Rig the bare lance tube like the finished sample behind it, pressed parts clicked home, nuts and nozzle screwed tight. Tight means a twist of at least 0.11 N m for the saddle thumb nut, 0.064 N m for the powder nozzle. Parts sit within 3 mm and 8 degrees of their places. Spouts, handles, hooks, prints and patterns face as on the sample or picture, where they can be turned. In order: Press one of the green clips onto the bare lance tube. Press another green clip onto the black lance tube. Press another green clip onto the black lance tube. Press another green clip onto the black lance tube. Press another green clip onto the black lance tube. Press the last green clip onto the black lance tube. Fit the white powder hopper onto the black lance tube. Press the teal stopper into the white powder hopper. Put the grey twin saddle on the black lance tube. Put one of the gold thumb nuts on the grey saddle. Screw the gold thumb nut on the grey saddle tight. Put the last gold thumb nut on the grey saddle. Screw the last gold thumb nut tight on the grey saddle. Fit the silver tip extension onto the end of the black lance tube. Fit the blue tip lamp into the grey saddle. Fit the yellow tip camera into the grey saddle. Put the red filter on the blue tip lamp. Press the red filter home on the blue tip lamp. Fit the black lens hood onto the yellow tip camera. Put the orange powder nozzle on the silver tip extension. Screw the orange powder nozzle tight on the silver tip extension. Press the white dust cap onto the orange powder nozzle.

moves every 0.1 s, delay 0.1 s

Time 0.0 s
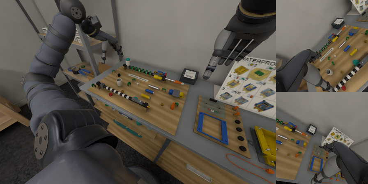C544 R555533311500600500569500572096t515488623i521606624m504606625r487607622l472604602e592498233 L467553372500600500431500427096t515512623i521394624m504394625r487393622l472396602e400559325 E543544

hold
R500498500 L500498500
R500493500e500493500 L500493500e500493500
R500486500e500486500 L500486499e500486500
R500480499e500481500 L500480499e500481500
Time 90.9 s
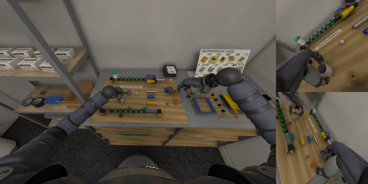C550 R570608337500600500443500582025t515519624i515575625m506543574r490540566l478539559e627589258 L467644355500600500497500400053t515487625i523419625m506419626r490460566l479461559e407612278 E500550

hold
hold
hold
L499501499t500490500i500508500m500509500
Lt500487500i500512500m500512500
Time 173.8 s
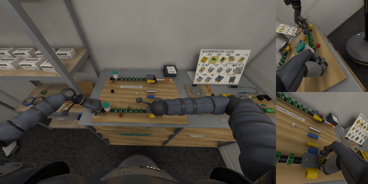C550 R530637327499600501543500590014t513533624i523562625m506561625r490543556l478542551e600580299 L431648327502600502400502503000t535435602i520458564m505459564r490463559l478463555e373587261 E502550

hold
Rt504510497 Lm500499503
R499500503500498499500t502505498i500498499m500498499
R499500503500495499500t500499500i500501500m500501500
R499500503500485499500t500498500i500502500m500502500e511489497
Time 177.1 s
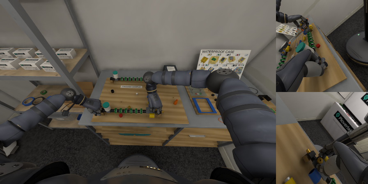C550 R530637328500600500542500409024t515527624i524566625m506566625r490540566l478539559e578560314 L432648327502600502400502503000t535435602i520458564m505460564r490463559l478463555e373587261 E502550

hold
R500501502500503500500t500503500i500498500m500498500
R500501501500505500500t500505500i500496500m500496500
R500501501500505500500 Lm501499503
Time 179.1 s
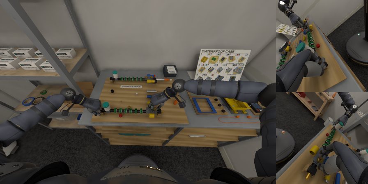C550 R530637328501600500400501500014t514533624i524561625m506561624r491541557l479540552e615555293 L431648327502600502400502503000t535435602i520458564m505459563r490463559l478463555e373587261 E502550

R498501501500527500500
R498500500500525501500r500502499l500501499e502487498
R498500500500523501500e507507493 Lm501499503
R498500501500523500500
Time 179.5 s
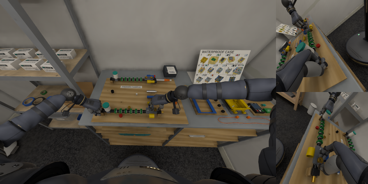C550 R530637328500600500407500538013t514532624i524561625m506561624r490543556l478542551e617551291 L432648327502600502400502503000t535435602i520458564m505460563r490463559l478463555e373588261 E502550

R498500501500523500500
R498501501500528500500
R498501502500536500500 Lm500499503
R498500502501543500500e493530502
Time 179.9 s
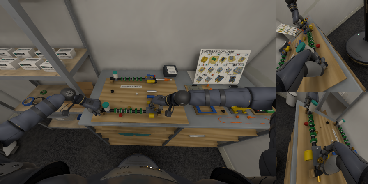C550 R530637327500600499429501570013t513533624i524561625m506561624r490543556l478542551e619562288 L431648327502600502400502503000t535435602i520458564m506460564r490463559l478463555e373587261 E502550

R498500503501548500500t505511497
R498500503501551500500 Lm500498503
R498500503500553500500e464528524
R498500503500550500500
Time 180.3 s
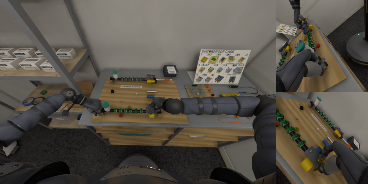C550 R530637328500600500483500599013t514533624i524561625m506561624r490543556l478542551e613572292 L431648327502600502400502503000t535435602i520458564m506460564r490463559l478463555e373587261 E502550

R498500503501539499500
R498500502501526499500e476513512
R499500503500513500500
R499500503
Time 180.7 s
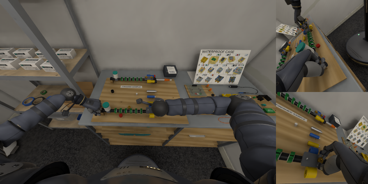C550 R530637327500600500542500591013t515533624i524561625m506561624r490543556l478542551e600580299 L432648327502600502400502503000t535435602i520458564m506460564r490463559l478463555e373587261 E502550

hold
hold
R499500503500497499500t502507498i499497499m500497499
R499500503500492499500t501502500i500499500m500499500
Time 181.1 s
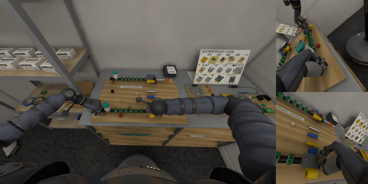C550 R530637328500600500543500590013t515533624i524561625m506561624r490543556l478542551e600580299 L431648327502600502400502503000t535435602i520458564m506460564r490463559l478463555e373587261 E502550

R499500503500482500500t500499500i500501500m500501500
R499501502500472500500t500498500i500503500m500503500
R499501502500460500500t500498500i500504500m500503500e532479483
R500501502500451500500i500503500
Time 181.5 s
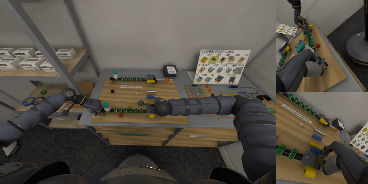C550 R530637328500600500511500599018t515530624i524563625m506563624r490543556l478542551e609575295 L432648327502600502400502503000t535435602i520458564m506460564r490463559l478463555e373587261 E502550

R501501501500447500500e533471477
R500501501499448500500t500500499
R500501502499454500500t500499500r500498502l500499502e514467493
R500501502499460501500i500501500m500501500r500498504l500498504
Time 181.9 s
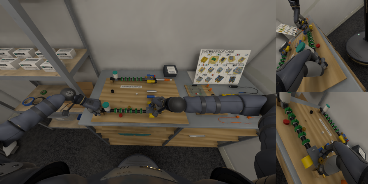C550 R530637328501600500447501585020t515529624i524565625m506565625r490543556l478542551e618565289 L431648327502600502400502503000t535435602i520458564m506460564r490463559l478463555e373587261 E502550

R499500501499465501500r500499504l500499503 Lm499499503
R499500502500471501500t500499500r500499502e488463514 Le502503502
R500500503500477500500r500500502l501498503
R501501504500479499500l501498503e493487507 Lm500499503
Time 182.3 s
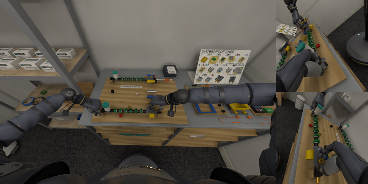C550 R530637327500600500411500546023t515528624i524566625m506566625r490542560l478541554e616550292 L431648327502600502400502503000t535435602i520458564m505460564r490463559l478463555e373587261 E502550

R500501503500479500500r500500502l501499503e501510500
R500501501499478500500r500500502e505524496
R500501501499472500500r500500502l500500502e501535498
R500501501500464500500r500500502e495537502 Lm501498503
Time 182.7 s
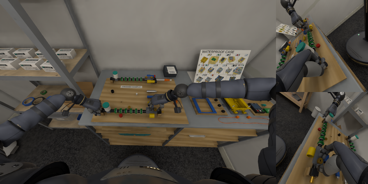C550 R530637328500600500401500516023t515528624i524566625m506566625r490541562l479539557e615551293 L431648327502600502400502503000t535435602i520458564m505460564r490463559l478463555e373587261 E502550

R499500502500458500500r500500502l500500502
R499502501500452500500r500500502
R499501501500448500500e467506526
R499501502500446500500r500499501 Lm500498502
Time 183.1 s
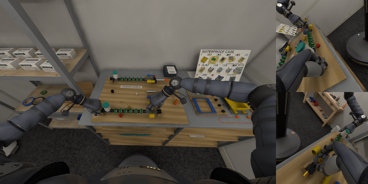C550 R530637328500600500415500448023t515528624i524566625m506566625r490541565l478539559e606564300 L431648327502600502400502503000t535435602i520458564m506460564r490463559l478463555e373587261 E502550

R499501503500446499500r500499501
R500501502500447499500e457498524
R500501502500447499500e458492521
R500501502501446498500e461488517
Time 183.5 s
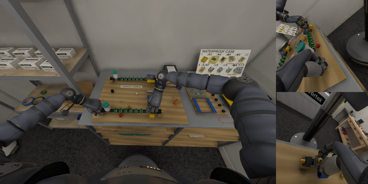C550 R530637328499600500468500405023t515528624i524566625m506566625r490540566l478539559e593564308 L432648327502600502400502503000t535435602i520458564m506459564r490463559l478463555e373587261 E502550

R500501502501451498500 Lm500499503
R501501502500464499500
R501501502500478499500e488495504
R500501502500490499500
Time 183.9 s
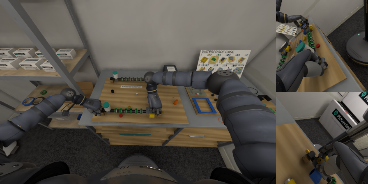C550 R530637328499600500535500406023t515528624i524566625m506566625r490540566l478539559e580562313 L432648327502600502400502503000t535435602i520458564m506459564r490463559l478463555e373587261 E502550

hold
R500501502500500500500
R500501502
R500501502500501500500t500504500i500496500m500496500
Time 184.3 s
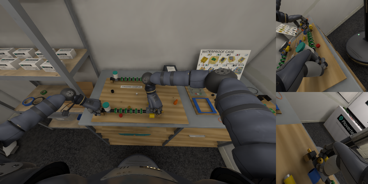C550 R530637328500600500544500410023t515528624i524566625m506566625r490540566l478539559e578560314 L432648327502600502400502503000t535435602i520458564m506460564r490463559l478463555e373587261 E502550

R499501502500503500500
R499501502500505500500t500504500
R500501502500504500500t500499500
R500501502500504500500t500505498i500498499m500499499
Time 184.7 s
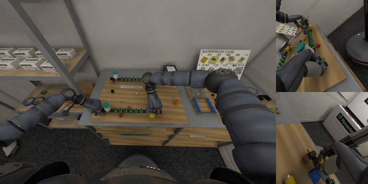C550 R530637328500600501539501408017t515531624i524562625m506562625r490540566l478539559e579561314 L432648327502600502400502503000t535435602i520458564m506460564r490463559l478463555e373587261 E502550

R500501501499504500500t501513496i499495498m499495498r500500497l501500498 Lm499499502
R500501502499509500500t502519494i499492498m499492497
R500501501500520500500i499493498l501501497e511500497
R500501501500531500500i499492498r500500497l501500497
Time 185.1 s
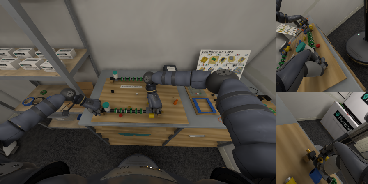C550 R530637328500600500528500404012t515533623i524561625m506560624r490540563l479539558e581561313 L432648327502600502400502503000t535435602i520458564m505460564r490463559l478463555e373587261 E502550

R500500501500538500500i498491497
R500501501500541501500t502517494m500493497r500500497l500500498e528503489 Lm501499503
R500501501500542501500t503517494r500500497l500500498
R499500501500543500500
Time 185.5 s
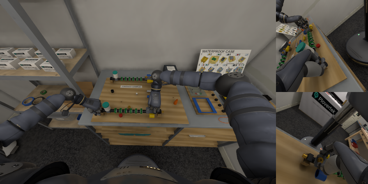C550 R530637328500600500479500402012t514533623i524560625m506560624r491540561l479539555e589562310 L431647327502600502400502503000t535435602i520458564m505460564r490463559l478463555e373587261 E502550

R499501501500543500500r500501497l500501498e534499481
R499501501500542501500
R499500501500542501500
R499500502500543501500m500494498r499501499l500501499e528494479
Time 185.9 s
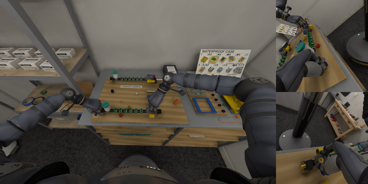C550 R530637328500600501420501440012t513533623i524560625m506559624r491541557l479540552e607562299 L431647327502600502400502503000t535435602i520458564m506460564r490463559l478463555e372587261 E502550

R498501502500543501500
R498501502500541501500 Lm500499502
R498500502500535500500t505518494r500501499l500501499e511482491
R499501502500530500500e504474498
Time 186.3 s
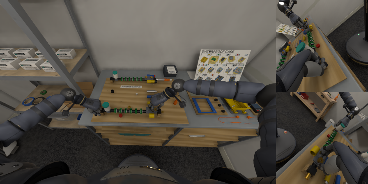C550 R530637328500600501400500491012t513533623i524560624m506560624r490542557l478541552e614559293 L431648327502600502400502503000t535435602i520458564m506460564r490463559l478463555e373587261 E502550

R499501502500528500500
R499501502499527500500e505495496
R498501502499526500500
R499501502500526500500 Lm500498503
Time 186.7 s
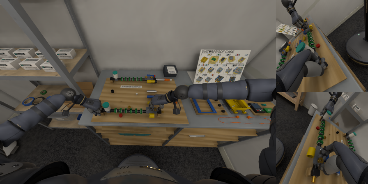C550 R530637328500600500407500537011t512533623i523559624m506560624r490542556l478542551e617552291 L432648327502600502400502503000t535435602i520458564m505460564r490463559l478463555e373587261 E502550

R498501502500530500500t508518494m500493497r500501500
R498501502500535500500
R499500503500540500500
R499500504500543500500e492528504
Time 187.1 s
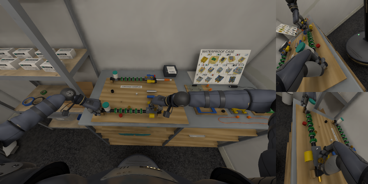C550 R530637327500600500428500569011t511533623i523559624m506560625r490543556l478542551e619561288 L431648327502600502400502503000t535435602i520458564m505460564r490463559l478463555e373587261 E502550

R499501504500544500500e483525512
R500500503500544500500t511518494m499491496e477524516
R499500503500544500500
R498501502500544499500t514518494e465524522
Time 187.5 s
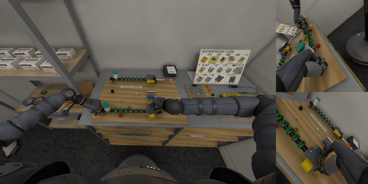C550 R530637328499600500490500600010t509534623i524559624m506559624r490543556l478542551e610574293 L431648327502600502400502503000t535435602i520458564m505460564r490463559l478463555e372587261 E502550

R498501502499539499500
R500501503499530499500
R501501502499519499500
Rt502516494m500489495
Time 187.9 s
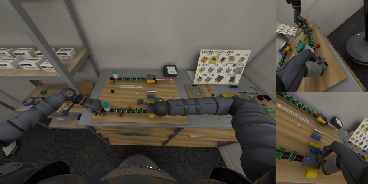C550 R530637328499600501539500592009t520536623i523557624m505561625r490543556l478542551e600581298 L432648327502600502400502503000t535435602i520458564m505459564r490463559l478463555e373587261 E502550

hold
Rt494512496i499496499m501491497
R503500501499501499500m500491497 Lm500499502
R503500501499499499500t493508497i500498499m500493497r500500501l500500501
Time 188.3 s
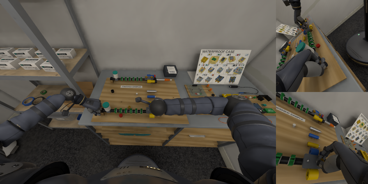C550 R529637328499600501542500591002t524541622i523555624m506561625r490543556l478542551e600581299 L432648327502600502400502503000t535435602i520458564m505459564r490463559l478463555e373587261 E502550

R503501501499496499500t492499500i500503501m500498499r500499502l501498504
R503501501500487499500t492489502i501509501m501504500r500498505l501498506
R503501500500476499500t492487502i501511502m501505501r500498508l501498507e520484492
R503502500499464499500t490487502m501506501
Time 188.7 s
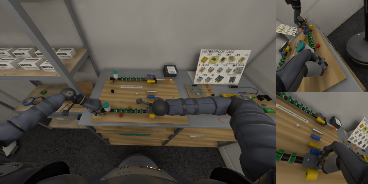C550 R529637328499600501529499596010t522536623i523560624m506563625r490541560l479540555e602580298 L432648327502600502400502503000t535435602i520458564m505459564r490463559l478463555e373587261 E502550

R502502501499454499500t492490501r500499505l500499503
R501501501499448499500t497496500m500501500e535472477
R501501501499446500500t501500500 Lm500499502
R501501502500449500500t502503500
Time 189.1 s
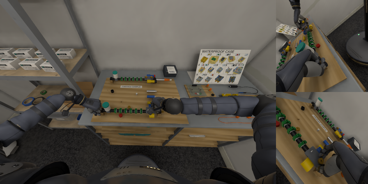C550 R530637328501600500462500593028t513524624i524566626m507567626r490540566l479539559e614570291 L431648327502600502400502503000t535435602i520458564m505460564r490463559l478463555e373587261 E502550

R501501502500455500500e508467498
R500501501499460501500e496459510
R500501502499468501500
R500500504500476500500e491479509
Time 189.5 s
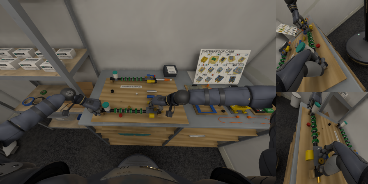C550 R530637327500600500412500547024t515527625i524567626m506567625r490540566l479539559e617551291 L432647327502600502400502503000t535435602i520458564m505460563r490463559l478463555e373587261 E502550

R500500504500485500500 Lm500499503
hold
R499501501500499500500
hold
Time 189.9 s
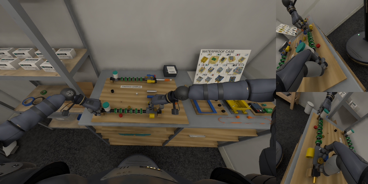C550 R530637328500600500406500535024t515527625i524567626m506567625r490540566l479539559e616550292 L431648327502600502400502503000t535435602i520458564m505460564r490463559l478463555e373587261 E502550

hold
R500501502500503500500t500503500i500497500m500497500
R500501502500505500500t500505500i500494500m500495500
R500500502500504500500t500505500m500495500
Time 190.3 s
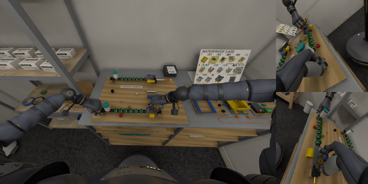C550 R530637328500600501407500537022t515528625i524565626m506565625r490540566l479539559e616550292 L432648327502600502400502503000t535435602i520458564m505460564r490463559l478463555e373587261 E502550

R499500501500503500500t500501500i500497500
R499501501499504500500t501506498i499499499m500499499r500500499
R499501501499506500500t502513496i499496498m500496498r500500497l501501498
R499501501500515500500t503521493i498492497m499493496
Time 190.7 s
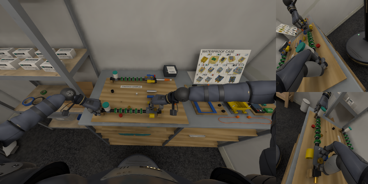C550 R530637328500600500410500543016t515530624i524561625m506561625r490540566l479539559e617551291 L431648327502600502400502503000t535435602i520458564m505460564r490463559l478463555e373587261 E502550

R499501502500524500500t502520493m499492496r500500497l501500497 Lm501498502
R499500502500529500500t503520493i499492497m499491496r500500497l500500497
R499500503500532500500
R498500503500532500500r500500497l500500498
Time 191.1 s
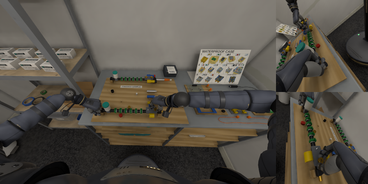C550 R530637327500600500435500576011t511534623i524559624m505561624r491540561l479539555e619563288 L431648327502600502400502503000t535435602i520458564m506459563r490463559l478463555e373587261 E502550

R499500503500531500500t507518494r500500497l500501498e490518506
R499500503501529500500t509518494m500491496l500501498 Lm499499503
R500500503500527500500
R500500503500525500500t512518494m500490496r499501498l500501498
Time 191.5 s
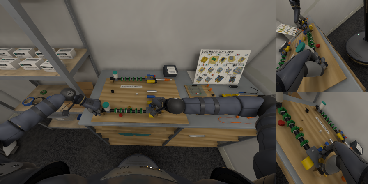C550 R530637327499600500472500596010t508534623i524557624m506561624r491540558l479540553e615570290 L432648327502600502400502503000t535435602i520458564m506460564r490463559l478463555e373587261 E502550

R500500503500524500500e484510512
R501500503500524500500t514519494l500501498
R500500503499524499500r500501499
R498500502499523500500i498492497m500493497r500502499
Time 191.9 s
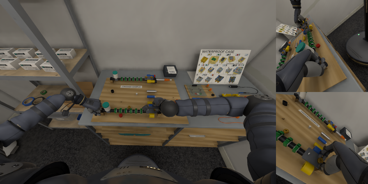C550 R530637328500600501508499600009t509534623i524559624m506558623r490541557l478541551e608575295 L431648327502600502400502503000t535435602i520458564m505460564r490463559l478463555e372587261 E502550

R497500502499521500500
R497501502499519500500t515519493i497490497m500495498e482508510
R498501502500516500500
R499501502500510499500
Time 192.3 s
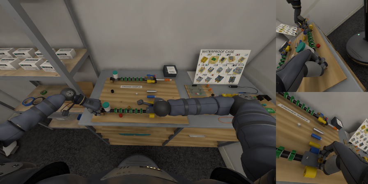C550 R530637328499600501535499594011t514533624i524559625m506560624r490542556l478542551e602580298 L432648327502600502400502503000t535435602i520458564m505460564r490463559l478463555e373587261 E502550

Ri498491497m500492496
hold
hold
R500501502499502500500t505510497i498496498m500496498
R499501502499504500500t499500500i499500500m500500501
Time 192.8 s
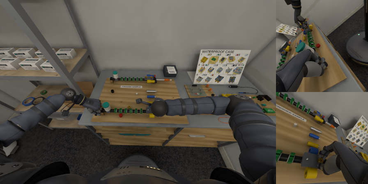C550 R530637328500600501538499592011t514533624i525559625m506560624r490542556l478542551e600580299 L432648327502600502400502503000t535435602i520458564m505460564r490463559l478463555e373587261 E502550

Rt500499500i500502500m500501500
R500501502499502500500t501498500i500503500m500503500
R500497502t502497500i500504500m500504500
R498492502499499500500t502492500i500508500m500508500r500499502l500499501
